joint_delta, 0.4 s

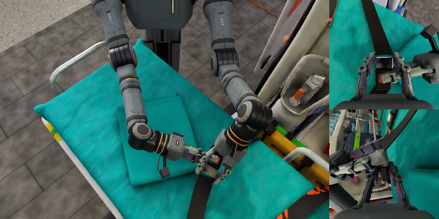R joints 60 -19 36 61 -65 8, 696 186 1190, 22 94 -25, 5 -27 -96, 24. L joints 65 6 57 28 -96 -18, 739 179 1209, 41 -39 -82, -43 -88 20, 48. Torso joints 832. Camera 941 65 1937, -49 -3 -87, -4 100 -1

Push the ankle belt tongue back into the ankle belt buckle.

R503501487507495500476 L519493465491515492490
